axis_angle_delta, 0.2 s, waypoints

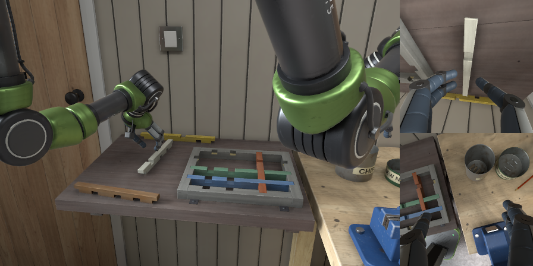R 664 -186 213, 29 14 -95, 41 -91 -1, 126, tips 0 -75 146, 12 74 147, -12 74 147. L 463 353 72, 41 8 -91, -40 91 -10, 33, tips 0 26 145, 12 -25 147, -12 -25 146. Base. Camera -79 -365 464, 69 63 -37, 67 -74 -1

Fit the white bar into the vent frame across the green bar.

right position: 0.0 0.0 0.0
left position: 0.5 0.2 -0.6; rotation: -0.23 0.97 0.00 5.2; gripper: 3.3; thumb: 0.0 0.0 0.0; index: 0.0 0.1 0.0; middle: 0.0 0.0 0.0
base: 0.0 0.0 0.0
